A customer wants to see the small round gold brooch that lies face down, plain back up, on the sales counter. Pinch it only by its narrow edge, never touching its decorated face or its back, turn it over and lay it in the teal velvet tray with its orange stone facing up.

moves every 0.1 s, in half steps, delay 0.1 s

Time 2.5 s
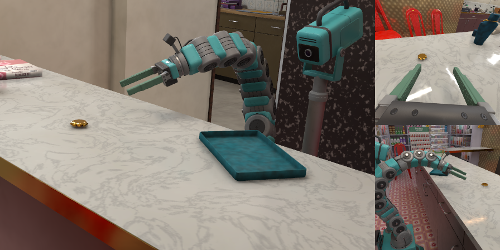C517 R461576570415539463460499592080e551562647

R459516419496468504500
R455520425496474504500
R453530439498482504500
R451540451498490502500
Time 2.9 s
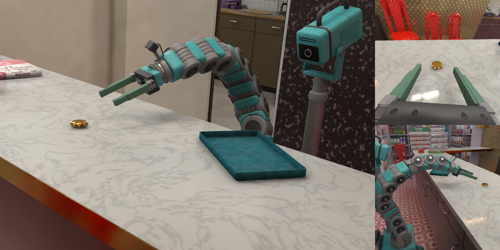C517 R452581554423537448444500583080e536566642

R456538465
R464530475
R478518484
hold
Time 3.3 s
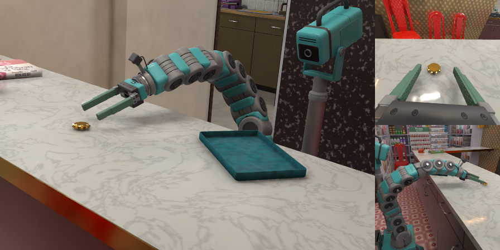C517 R444587548424536447443500582080e531568637

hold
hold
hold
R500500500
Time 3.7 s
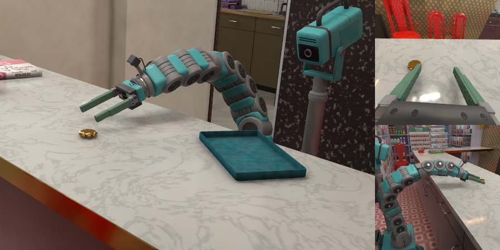C517 R444587548424536446443500582080e531568637

hold
R502498498
R506494490500498500500
R514490476500496500500
R523486460500494500500
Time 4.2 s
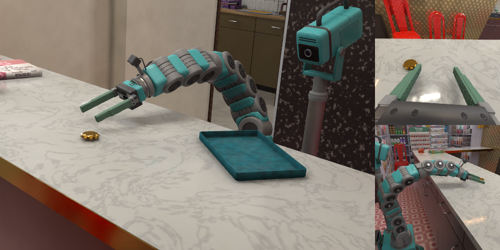C517 R445587546424536446442500581080e531568635

R531486448500494500500
R533496444498494500500
R531506446498494502500
R523510460500494502500
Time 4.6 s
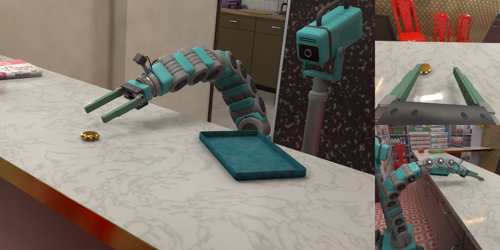C517 R451585535427536442438501579080e533566628

R514508474500494500500
R506502488
hold
hold
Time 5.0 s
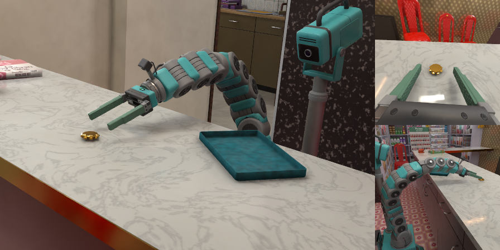C517 R454586530428536440436500577080e533566626

hold
hold
R500498502
hold
R500498502
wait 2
R492506494500500500477
R486516486
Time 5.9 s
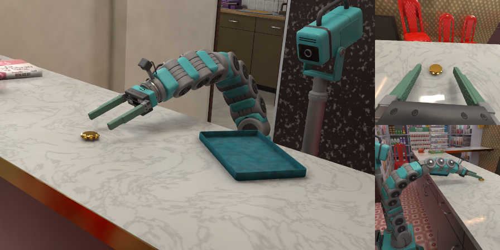C517 R453587530428536440436500577080e533566625

R484522482
R484522486
R488520492
R494518498500500500500e492506498
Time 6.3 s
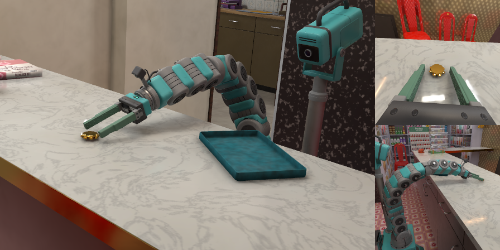C517 R450592526428536440436500577057e531568621

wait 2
R500498502
R500498502500500500482
R500498502
hold
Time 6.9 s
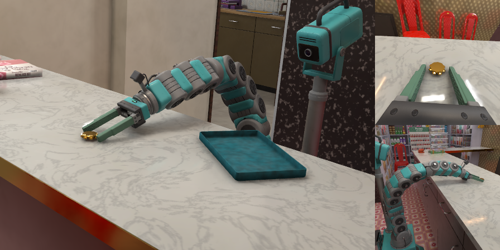C517 R450593526428536440436500577057e530568621

hold
hold
hold
hold
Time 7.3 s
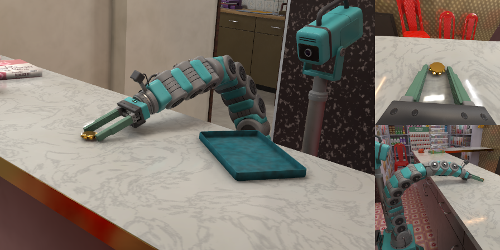C517 R450593526428536440436500577042e530568621

hold
R502492502
R502480502500500498500
R504466504
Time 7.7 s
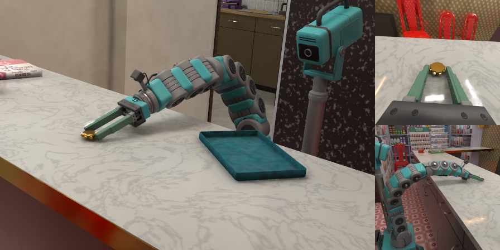C517 R450591526429536440436500577042e529568622

R506458506502500498500
R508456506504500498500
R506464506
R504478504
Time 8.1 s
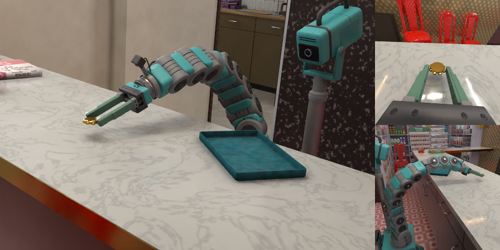C517 R451584527430539441436500576042e528567622

hold
hold
hold
R514496494492502490500
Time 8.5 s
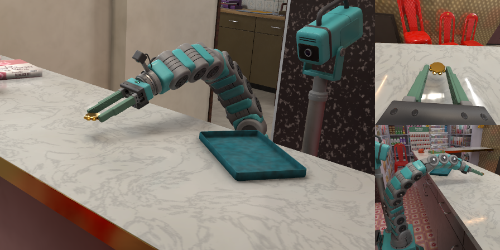C517 R452582527429539441436500577042e529566622

R534494486480506480500
R556492477468508466500
R576492467459510453500
R593490457453514441500
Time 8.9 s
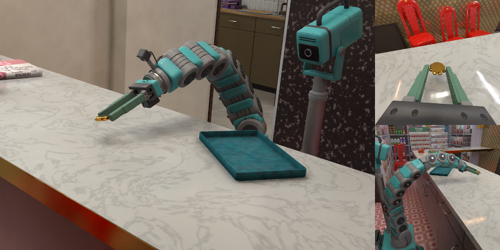C517 R463581522436542436444532577042e533564622

R601488453449518433500
R605488451451520431500
R605492451455518429500
R603496453459518429500
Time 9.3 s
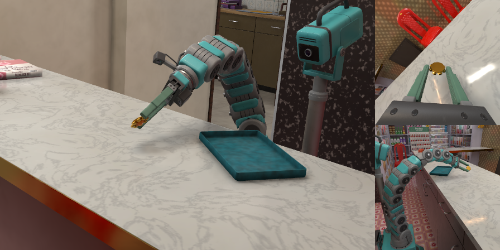C517 R486579511449547428484577561042e541560618

R601498455461520429500
R599502455465522427500
R597504457469522428500
R595506457473522430500
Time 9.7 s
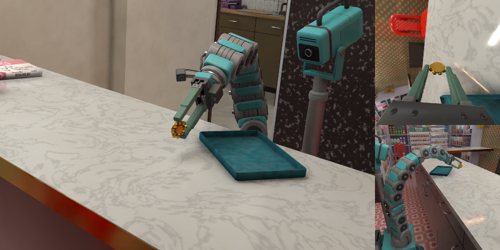C517 R508579501462551422538585537042e549558613

R593506457475522432500
R591508457477522432500
R591510459481522432500
R589512459483522432500
